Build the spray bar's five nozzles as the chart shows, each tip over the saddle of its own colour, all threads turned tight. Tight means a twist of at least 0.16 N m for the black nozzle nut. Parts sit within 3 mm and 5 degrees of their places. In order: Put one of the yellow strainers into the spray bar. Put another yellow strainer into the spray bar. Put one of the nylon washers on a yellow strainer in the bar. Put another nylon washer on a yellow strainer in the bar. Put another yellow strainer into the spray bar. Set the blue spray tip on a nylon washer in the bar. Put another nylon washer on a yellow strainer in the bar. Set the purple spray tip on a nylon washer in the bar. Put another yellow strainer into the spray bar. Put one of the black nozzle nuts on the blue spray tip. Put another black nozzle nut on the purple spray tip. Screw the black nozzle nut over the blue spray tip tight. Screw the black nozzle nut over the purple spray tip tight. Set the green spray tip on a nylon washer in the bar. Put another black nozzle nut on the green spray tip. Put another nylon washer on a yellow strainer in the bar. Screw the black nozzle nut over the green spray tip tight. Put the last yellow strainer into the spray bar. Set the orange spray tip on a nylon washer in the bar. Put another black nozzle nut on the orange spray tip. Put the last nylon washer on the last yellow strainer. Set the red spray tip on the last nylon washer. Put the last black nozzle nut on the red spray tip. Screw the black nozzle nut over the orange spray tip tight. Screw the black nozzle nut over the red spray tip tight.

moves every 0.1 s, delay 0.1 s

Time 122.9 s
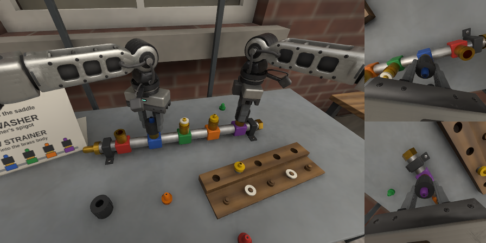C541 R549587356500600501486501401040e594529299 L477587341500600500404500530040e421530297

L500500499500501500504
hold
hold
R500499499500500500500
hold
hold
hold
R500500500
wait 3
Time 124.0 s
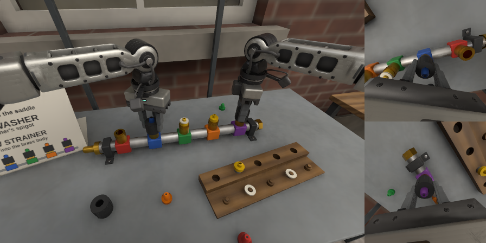C541 R549587357500600501486500401040e594530300 L477587342500600500404500530040e421530297

R500500500500500500513 L501500498500501500520
hold
R500500500 L500500500
hold
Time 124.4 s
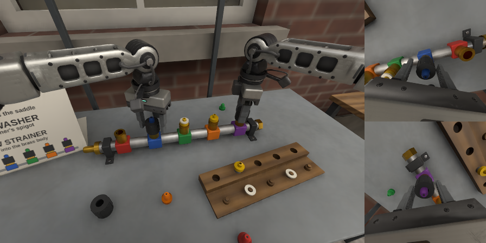C541 R549587357500600501486500401053e594530300 L478587341500600500405500530060e421530297

R500499500
R501493498500501500500 L500493500
R502485497 L499485500
R502475497500501500500 L499473499
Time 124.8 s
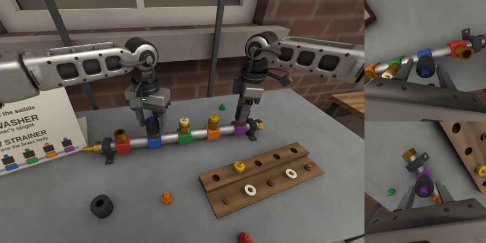C541 R550585356500600501485501401053e594529299 L477585341500600500405500530060e421529297

R501469499 L499465498500499500500
R500467505499495498500 L492473485500486500500
R499470512499488495500 L483491468500470500500
R498482522500480492500 L480503461500458500500
